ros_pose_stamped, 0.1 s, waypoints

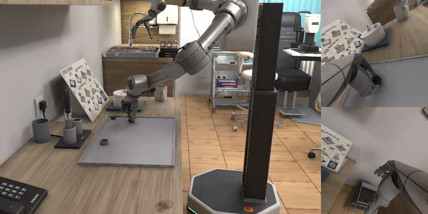R 634 -296 380, 0 0 -100, 100 -8 0, 104, tips 9 -10 133, 25 112 135, 7 113 135, -11 113 131. L 547 300 30, 0 -1 -100, -66 75 0, 15, tips 15 -28 134, 17 -71 136, 7 -47 79, -11 -44 70. Base. Camera 118 1794 574, 18 -94 -30, -98 -19 1
right_pose: {position: {x: 0.6336, y: -0.2956, z: 0.3795}, orientation: {x: 0.736, y: 0.677, z: 0.001, w: 0.001}}
right_gripper: {position: 0.1037}
right_thumb: {thumb_x: 0.0088, thumb_y: -0.0100, thumb_z: 0.1331}
right_index: {index_x: 0.0249, index_y: 0.1122, index_z: 0.1349}
right_middle: {middle_x: 0.0065, middle_y: 0.1127, middle_z: 0.1353}
right_ring: {ring_x: -0.0114, ring_y: 0.1131, ring_z: 0.1313}
left_pose: {position: {x: 0.5468, y: 0.2998, z: 0.0299}, orientation: {x: 0.350, y: -0.937, z: 0.003, w: 0.003}}
left_gripper: {position: 0.0151}
left_thumb: {thumb_x: 0.0148, thumb_y: -0.0278, thumb_z: 0.1343}
left_index: {index_x: 0.0165, index_y: -0.0708, index_z: 0.1357}
left_middle: {middle_x: 0.0070, middle_y: -0.0474, middle_z: 0.0791}
left_ring: {ring_x: -0.0106, ring_y: -0.0437, ring_z: 0.0701}
base: {forward: 0.0000, left: 0.0000, turn_left: 0.000}

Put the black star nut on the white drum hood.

right_pose: {position: {x: 0.6336, y: -0.2961, z: 0.3794}, orientation: {x: 0.735, y: 0.679, z: 0.001, w: 0.001}}
left_pose: {position: {x: 0.5479, y: 0.2974, z: 0.0441}, orientation: {x: 0.350, y: -0.937, z: 0.003, w: 0.003}}
left_gripper: {position: 0.0010}
left_thumb: {thumb_x: 0.0158, thumb_y: -0.0414, thumb_z: 0.1308}
left_index: {index_x: 0.0185, index_y: -0.0577, index_z: 0.1316}
left_middle: {middle_x: 0.0069, middle_y: -0.0472, middle_z: 0.0762}
left_ring: {ring_x: -0.0106, ring_y: -0.0436, ring_z: 0.0671}
